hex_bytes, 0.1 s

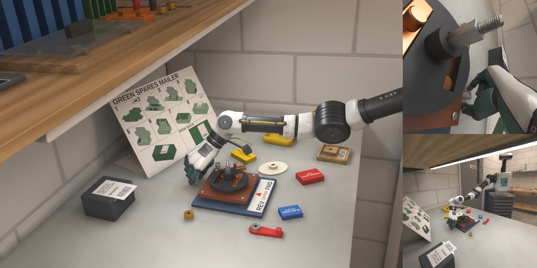R -76 742 1153, -32 90 28, -66 0 -75, 16, tips 15 25 124, 15 68 126, 6 43 74, -10 40 66, -22 39 60. Base. Camera 1620, -4 45 89, 100 8 0

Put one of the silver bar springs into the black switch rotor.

800800800800800800D69800800800800800800800800800800800800800800800800800800
